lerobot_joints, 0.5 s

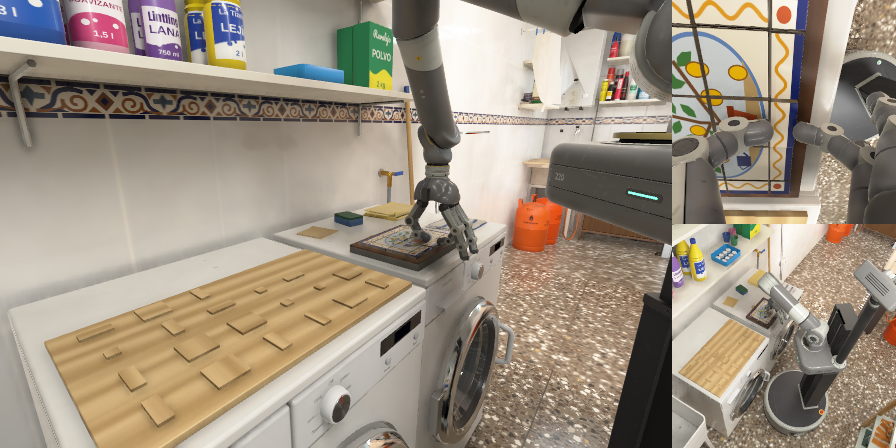R joints 35 58 -46 112 51 49 85, 207 -468 35, -1 1 -100, -78 63 2, 19, tips 0 -23 158, 30 95 176, 0 19 161, -30 95 176. Torso joints 875. Base. Camera 425 402 324, 5 -96 -27, -100 -4 -1
{"j1.pos": 34.5, "j2.pos": 58.0, "j3.pos": -46.0, "j4.pos": 111.6, "j5.pos": 51.4, "j6.pos": 48.9, "j7.pos": 85.4, "grip.pos": 12, "thumb_x.pos": 0.0, "thumb_y.pos": -22.8, "thumb_z.pos": 158.3, "index_x.pos": 30.3, "index_y.pos": 94.8, "index_z.pos": 176.4, "middle_x.pos": 0.0, "middle_y.pos": 19.3, "middle_z.pos": 160.8, "ring_x.pos": -30.3, "ring_y.pos": 94.9, "ring_z.pos": 176.4, "t1.pos": 874.7, "forward.pos": 0.0, "left.pos": 0.0, "turn_left.pos": 0.0}

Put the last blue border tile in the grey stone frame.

{"j1.pos": 34.5, "j2.pos": 58.0, "j3.pos": -46.0, "j4.pos": 111.6, "j5.pos": 51.4, "j6.pos": 48.9, "j7.pos": 85.4, "grip.pos": 15, "thumb_x.pos": 0.0, "thumb_y.pos": -25.5, "thumb_z.pos": 158.2, "index_x.pos": 30.3, "index_y.pos": 94.7, "index_z.pos": 176.4, "middle_x.pos": 0.0, "middle_y.pos": 21.7, "middle_z.pos": 160.6, "ring_x.pos": -30.3, "ring_y.pos": 94.6, "ring_z.pos": 176.6, "t1.pos": 874.7, "forward.pos": 0.1, "left.pos": 0.0, "turn_left.pos": 0.0}
